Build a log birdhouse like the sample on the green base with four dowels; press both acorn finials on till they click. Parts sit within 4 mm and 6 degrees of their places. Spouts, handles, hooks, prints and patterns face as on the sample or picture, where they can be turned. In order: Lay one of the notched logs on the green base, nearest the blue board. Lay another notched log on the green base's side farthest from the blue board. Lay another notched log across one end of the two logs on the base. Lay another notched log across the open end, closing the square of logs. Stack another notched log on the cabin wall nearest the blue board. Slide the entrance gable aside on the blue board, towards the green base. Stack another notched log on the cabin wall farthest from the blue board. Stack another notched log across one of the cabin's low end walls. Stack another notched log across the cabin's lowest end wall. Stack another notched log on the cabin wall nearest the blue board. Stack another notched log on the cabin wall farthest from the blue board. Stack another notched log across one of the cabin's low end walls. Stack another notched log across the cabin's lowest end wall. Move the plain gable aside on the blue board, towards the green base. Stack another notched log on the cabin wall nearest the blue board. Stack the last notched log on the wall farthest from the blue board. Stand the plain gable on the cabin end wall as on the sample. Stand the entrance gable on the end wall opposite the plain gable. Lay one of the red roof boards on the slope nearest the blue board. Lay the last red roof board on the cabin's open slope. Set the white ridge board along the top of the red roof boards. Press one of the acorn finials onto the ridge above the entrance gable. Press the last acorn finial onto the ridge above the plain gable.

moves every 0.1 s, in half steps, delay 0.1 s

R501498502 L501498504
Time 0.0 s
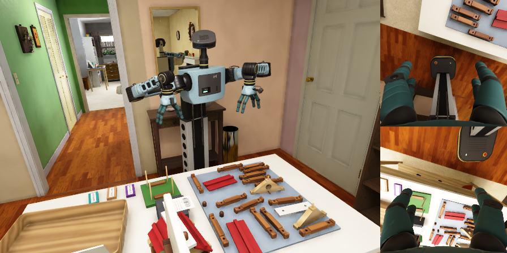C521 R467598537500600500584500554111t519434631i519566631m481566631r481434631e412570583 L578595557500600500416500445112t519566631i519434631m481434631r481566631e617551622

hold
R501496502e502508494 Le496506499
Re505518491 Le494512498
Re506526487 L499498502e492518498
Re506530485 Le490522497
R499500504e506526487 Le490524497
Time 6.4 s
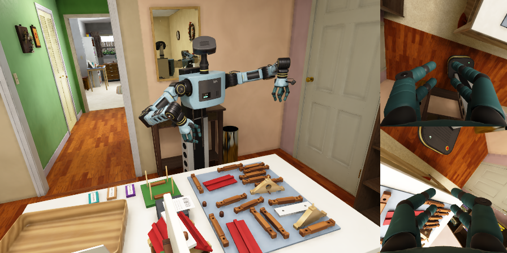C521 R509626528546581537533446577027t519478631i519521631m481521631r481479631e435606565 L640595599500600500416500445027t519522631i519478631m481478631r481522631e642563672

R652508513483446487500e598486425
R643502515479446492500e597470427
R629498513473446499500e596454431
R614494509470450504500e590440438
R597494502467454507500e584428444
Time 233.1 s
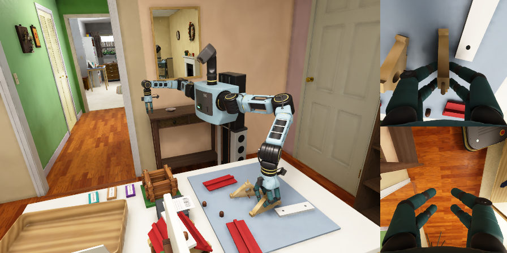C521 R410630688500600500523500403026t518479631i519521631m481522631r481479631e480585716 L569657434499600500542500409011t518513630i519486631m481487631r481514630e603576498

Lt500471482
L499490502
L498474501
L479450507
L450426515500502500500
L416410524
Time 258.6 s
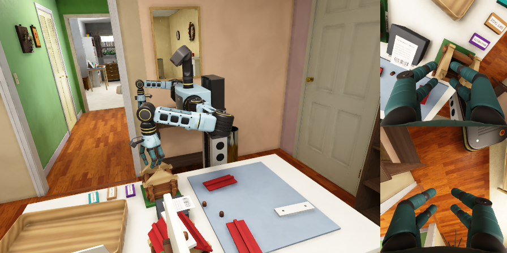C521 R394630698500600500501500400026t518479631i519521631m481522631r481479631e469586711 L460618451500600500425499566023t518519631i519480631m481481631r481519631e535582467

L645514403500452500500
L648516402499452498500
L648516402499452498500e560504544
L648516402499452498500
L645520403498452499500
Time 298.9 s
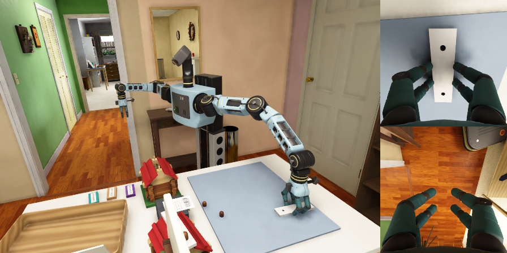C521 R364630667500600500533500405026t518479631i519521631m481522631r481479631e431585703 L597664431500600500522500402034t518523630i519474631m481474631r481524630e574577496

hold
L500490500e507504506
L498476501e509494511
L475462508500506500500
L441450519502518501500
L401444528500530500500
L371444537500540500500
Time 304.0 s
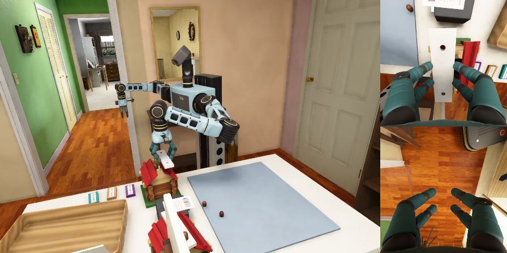C521 R364630667500600500533500405026t518479631i519521631m481522631r481479631e431585703 L462620470500600501406500465034t519523630i519474631m481474631r481524630e532593474

L453500512e450492494
L462504510500504500500e462490496
L477510508e476492497
L491516504500502500500e494494498
L499522502
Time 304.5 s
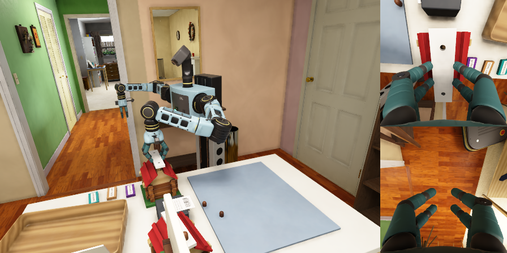C521 R364630667500600500533500405026t518479631i519521631m481522631r481479631e431586703 L454621471501600501405501468034t519523630i519474631m481474631r481524630e526592473

L502526501
L502528501
L502526501
L502516499
hold
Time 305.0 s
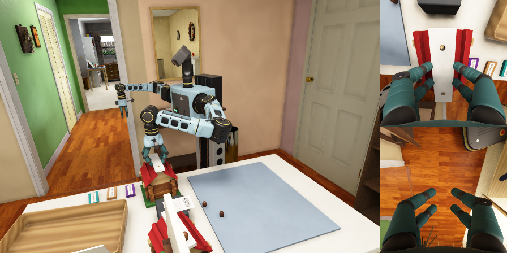C521 R364630667500600500533500405026t518479631i519521631m481522631r481479631e431586703 L454626472501600501405501468034t519523630i519474631m481474631r481524630e527593473

hold
L502502501
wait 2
Lt500484495i500528489m500528489r500474490
Lt500499500i500499500m500499500r500499500
Lt500502500i500498500m500498500r500502500
Lt500504500i500496500m500496500r500504500
Lt500508500i500494500m500494500r500508500
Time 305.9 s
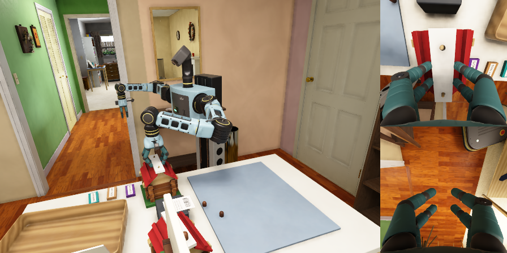C521 R364630667500600500533500405026t518479631i519521631m481522631r481479631e431586703 L454627472501600501405501468039t519526630i519471631m481472631r481526631e527593473

Lt500508500i500493500m500493500r500508500
Li500496500m500496500r500505500
Li500499500
hold
hold
L502490499
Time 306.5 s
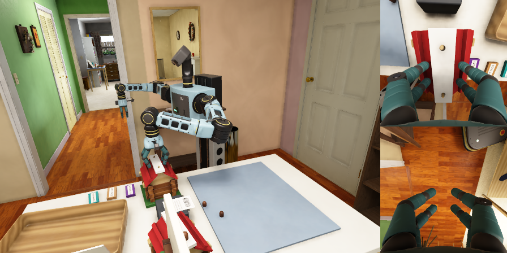C521 R364630667500600500533500405026t518479631i519521631m481522631r481479631e431586703 L454627472501600501405501468052t519534630i519466631m481466631r481533631e527593473

L502474499
L517460490t499500501
L546450476
L583456455
L616472435
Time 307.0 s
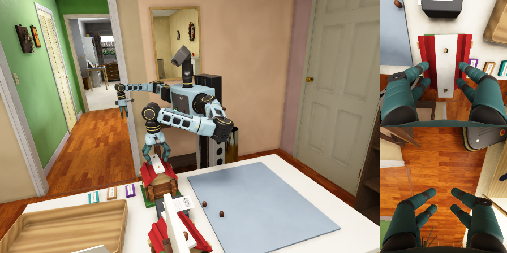C521 R364630668500600500533500405026t518479631i519521631m481522631r481479631e431586703 L459620468500600501405501468052t518534631i519466631m481466631r481533631e532590473

L636500422
L643526417498500499500
L641552419
L635572424498500499500
L631586426
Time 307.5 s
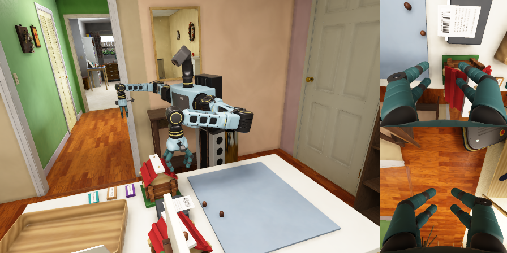C521 R364630667500600500533500405026t518479631i519521631m481522631r481479631e431586703 L486626452500600501405500468052t518534631i519466631m481466631r481533631e556583481

L628594430
L625598431
L623598430
L613592436
L596584446
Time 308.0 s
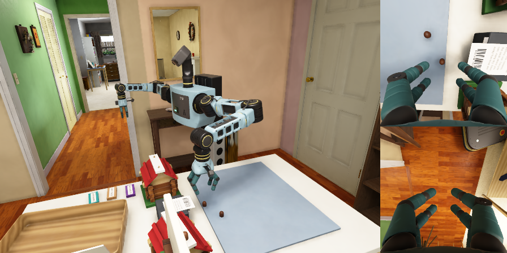C521 R364630667500600500533500405026t518479631i519521631m481522631r481479631e431586703 L512647437500600501405500468052t518534631i519466631m481466631r481533631e566577488

L573568460
L551550473
L531532484
hold
hold
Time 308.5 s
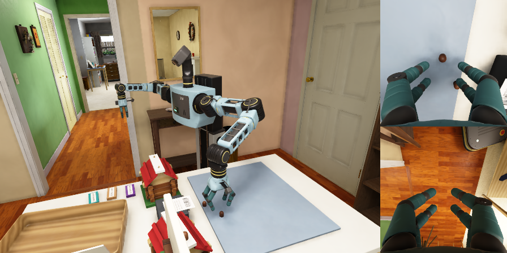C521 R364630667500600500533500405026t518479631i519521631m481522631r481479631e431586703 L521656432500600500405500468052t518534631i519466631m481466631r481533631e566577489

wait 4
L499500502
L498500501
hold
L499498502
hold
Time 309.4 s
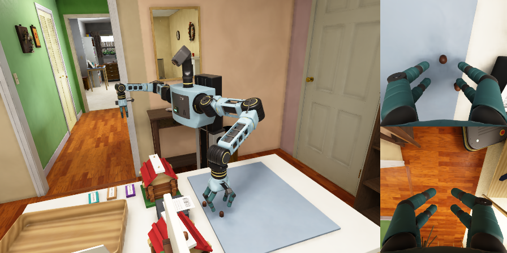C521 R364630667500600500533500405026t518479631i519521631m481522631r481479631e431586703 L521656432500600500405500468052t518534631i519466631m481466631r481533631e566577489

hold
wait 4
L503510503499500502500t500495500i500505500m500505500r500495500
L505522504
L505532504t500495500i500505500m500505500
L504534501t500497499i500505499m500505499r500495499
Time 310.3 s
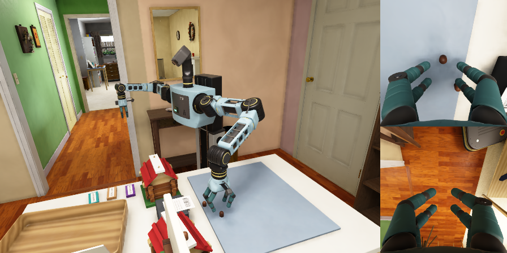C521 R364630667500600500533500405026t518479631i519521631m481522631r481479631e431586703 L521658432500600500405500468045t518530631i519469631m481470631r481530631e566577489

L502532501t500490498i500515497m500515497r500486497
L502526501t500496499i500505499m500505499r500495499
L501518502t500502501i500498501m500498501r500503501
hold
hold
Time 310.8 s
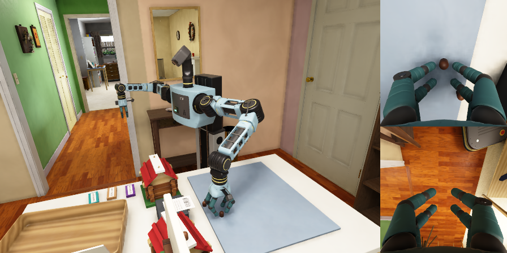C521 R364630667500600500533500405026t518479631i519521631m481522631r481479631e431586703 L521663432500600500405500468034t518526631i519476630m481476630r481524630e565578488

hold
Lr500501500
hold
Lt500494500i500505500m500505500r500495500
hold
Lt500494499i500505500m500505500
Lt500494499i500505500m500505500r500495500
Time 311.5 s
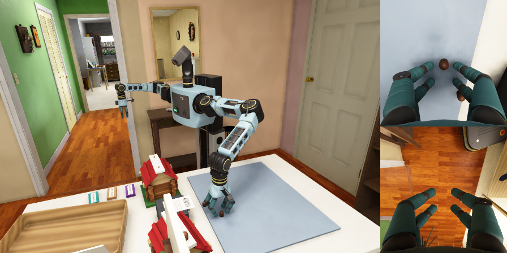C521 R364630667500600500533500405026t518479631i519521631m481522631r481479631e431586703 L521664432500600500405500468031t518523631i519476631m481477631r481524631e565578488

Lt500494500i500505500m500505500r500495500
Li500505500m500505500
Lt500496500i500505500m500505500r500496500
Lt500495500i500505500m500505500r500496500
Lt500495500i500505500m500505500r500496500
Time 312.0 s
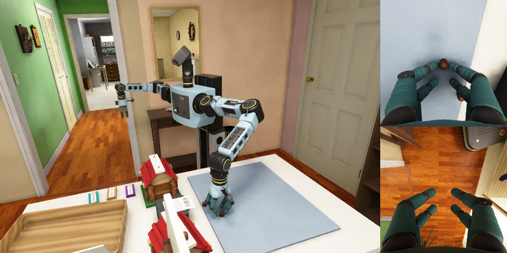C521 R364630667500600500533500405026t518479631i519521631m481522631r481479631e431586703 L521664432500600500405500468016t518515631i519483631m481484631r481518631e565578488

Lt501500500i500501500m500505500r500496500
Li500500499m500505500r500496500
Lt500501499m500505500r500496500
Lm500505500r500496500
Lm500505500r500496500
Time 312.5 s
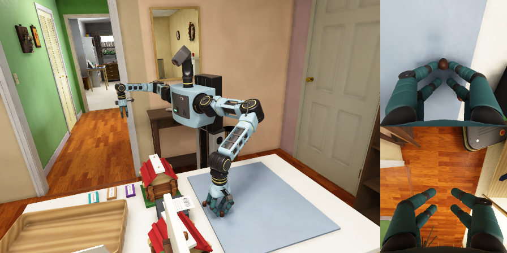C521 R364630667500600500533500405026t518479631i519521631m481522631r481479631e431586703 L521664432500600500405500468017t519516631i519483631m481490631r481513631e565578488

Lm500505500r500496500
Lr500496500
Lt500488496i500518493m500516491r500484492
Lt500477488i500534480m500531476r500469478
Lt500469481i500544467m500540462r500460464
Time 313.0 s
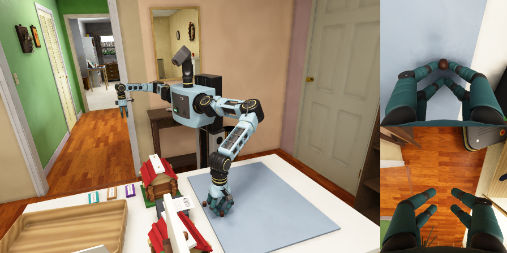C521 R364630667500600500533500405026t518479631i519521631m481522631r481479631e431586703 L521664432500600500405500468013t518514630i519485630m481496630r481507630e565578488

Lr500461465
Li500543467
hold
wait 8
L500490500
L500474500
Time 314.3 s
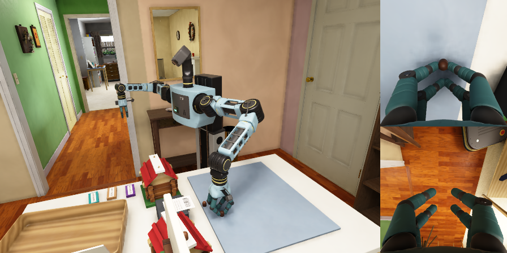C521 R364630667500600500533500405026t518479631i519521631m481522631r481479631e431586703 L521663432500600500405500468011t518512629i519485630m481497630r481506629e565578488

L489448509e513492512
L470420527e517490515
L445400547
L422390565
L404390577
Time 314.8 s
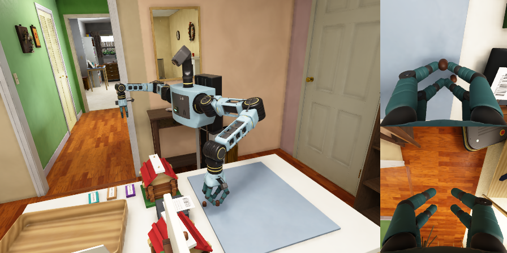C521 R364630667500600500533500405026t518479631i519521631m481522631r481479631e431586703 L514648438499600499405499468011t518512629i519485630m481497630r481506629e568576490

L396392583
L390396588
L387402591
L384414594
L379426599
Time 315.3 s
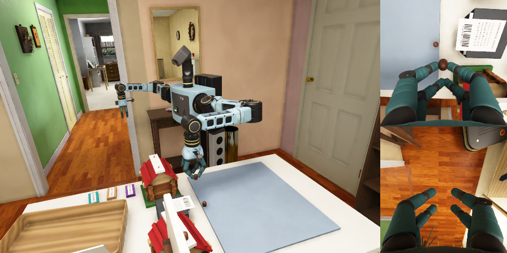C521 R364630667500600500533500405026t518479631i519521631m481522631r481479631e431586703 L489627457500600499405499468011t518512629i519485630m481497630r481506629e562579485

L374438602
L369446605e375550440
L369452605e359540448
L369454605e347522460
L380460597e358498473
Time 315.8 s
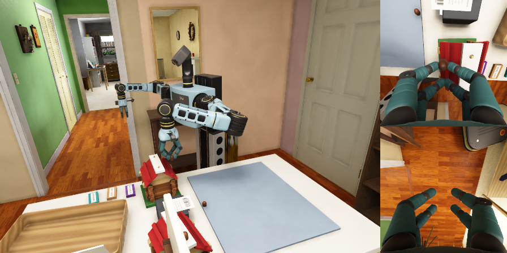C521 R364630667500600501533500405026t518479631i519521631m481522631r481479631e431586703 L466617475500600500405500468011t518512629i519485630m481497630r481506629e538588474

L395464585e378478485
L419472567t500472483i500543466e407468493
L445480549e437472497
Re498496501 L467488528e463478500
L486494515
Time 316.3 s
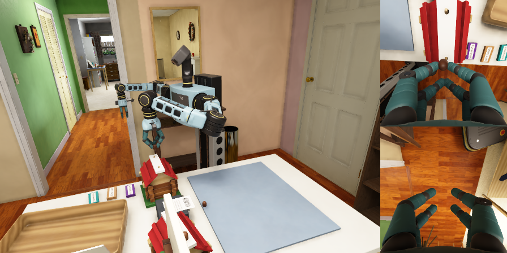C521 R364630668500600500533500405026t518479631i519521631m481522631r481479631e431585703 L449612488500600499405500468011t518512629i519485630m481497630r481506629e519584473

hold
hold
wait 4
L505500497
hold
hold
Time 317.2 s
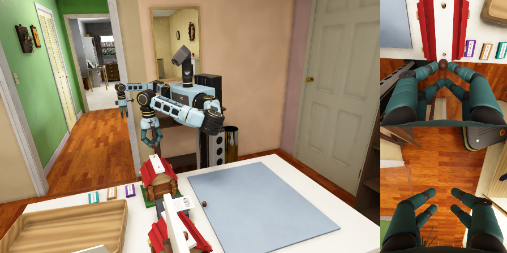C521 R364630668500600500533500405026t518479631i519521631m481522631r481479631e431585703 L449612489500600500405500468011t518512629i519485630m481497630r481506629e519583473

hold
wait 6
L502514499e504496501
L501530496e508496500
L502544494e508502500
L502550494500500500500e513508499
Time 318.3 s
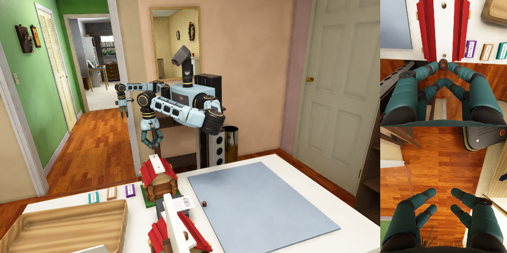C521 R364630668500600500533500405026t518479631i519521631m481522631r481479631e431585703 L449614489500600500405500468011t518512629i519485630m481497630r481506629e520583473

L503544497
L502534499
L502524499t501472484i499544465
L502518499
L502512501500500500500
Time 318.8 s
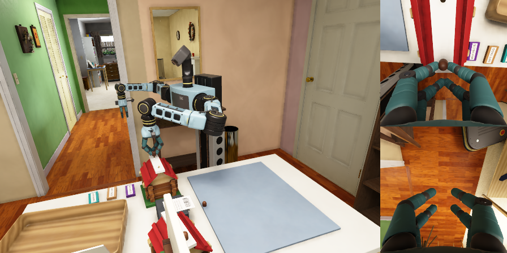C521 R364630667500600500533500405026t518479631i519521631m481522631r481479631e431585703 L449622488500600500405500468011t519513629i519485630m481497630r481506629e522585473

hold
hold
hold
L502500499
hold
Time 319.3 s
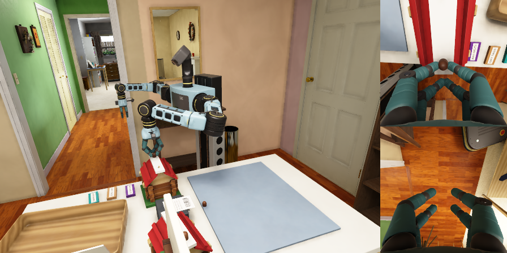C521 R364630668500600500533500405026t518479631i519521631m481522631r481479631e431585703 L449623488500600500405500468011t519513629i519485630m481497630r481506629e522585473

L502504499
L502510499
L502516499
L504520499
L502522499
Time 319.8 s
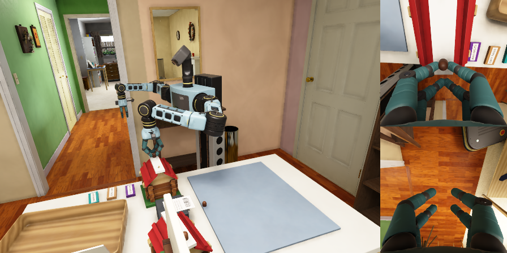C521 R364630668500600500533500405026t518479631i519521631m481522631r481479631e431585703 L449624488500600499405500468011t519513629i519486630m481497630r481506629e522585473

hold
L503512497t499471482i500542468
L503502497
L503496497
hold
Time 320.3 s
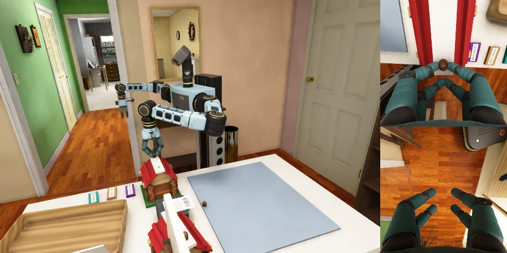C521 R364630668500600500533500405026t518479631i519521631m481522631r481479631e431585703 L449624488500600499405500468011t518513629i519486630m481497630r481506629e522585473

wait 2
Lt500477488i500535478m500532475r500468477
Lt500492497i500513495m500512494r500488494
Lt500501500i500499500m500499500r500501500
Lt500503500i500497500m500497500r500503500
Lt500504500i500495500m500495500r500505500
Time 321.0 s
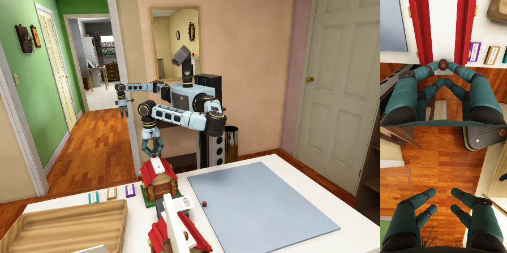C521 R364630668500600500533500405026t518479631i519521631m481522631r481479631e431585703 L449623488500600500405500468017t518516630i519483630m481494630r481509630e522585473

Lt500510500i500491500m500484500r500512500
Lt500510501m500484501r500512501
Lt500504501i500497501
Lr500505501
Lm500497500
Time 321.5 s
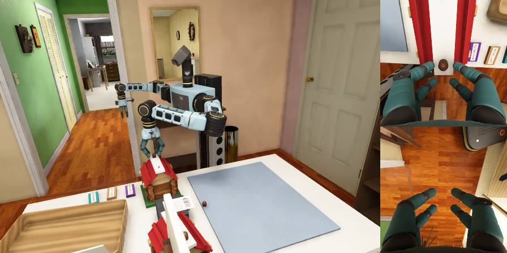C521 R364630667500600500533500405026t518479631i519521631m481522631r481479631e431585703 L449624488500600500405500468032t518524631i519476631m481479631r481521631e522585473

Li500501500r500502500
hold
L502496501
L502484501
L507468498500502500500
L530454483500508500500
L558450464500518500500
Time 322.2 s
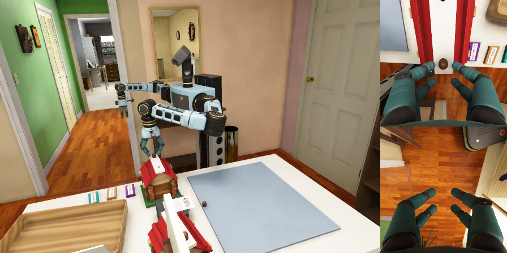C521 R364630667500600500533500405026t518479631i519521631m481522631r481479631e431585703 L449621488500600500405500468030t518523631i519477631m481477631r481523631e522584473

L593468441500530500500
L619494423500538500500
L634524413500544500500
L637546411500544500500
L636560413500544500500
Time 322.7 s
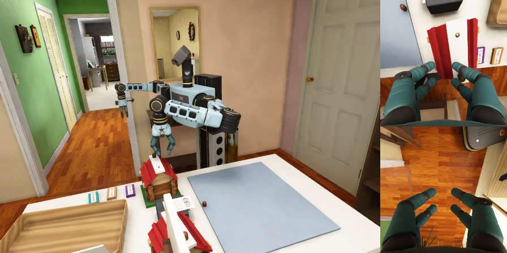C521 R364630667500600500533500405026t518479631i519521631m481522631r481479631e431585703 L468618474499600500400499490030t518523631i519477631m481477631r481523631e545583477

L634568415501544498500
L626580419499542498500
L618594425498540499500
L611606429498538499500e564494547
L603610435498534499500
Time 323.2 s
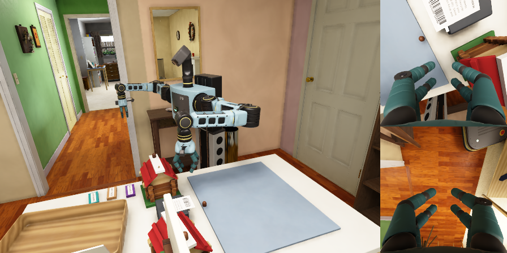C521 R364630667500600500533500405026t518479631i519521631m481522631r481479631e431585703 L493634458500600501402499519030t518523631i519477631m481477631r481523631e565581488

L585604447498528499500
L565594462498522499500
L539574478
L522552489
L509530496
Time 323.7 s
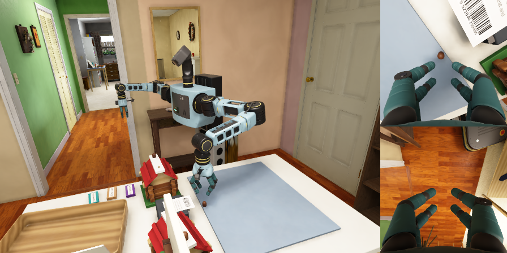C521 R364630667500600500533500405026t518479631i519521631m481522631r481479631e431585703 L508654448500600501406500535030t518523631i519477631m481477631r481523631e569581491

hold
hold
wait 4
L499498502
hold
hold
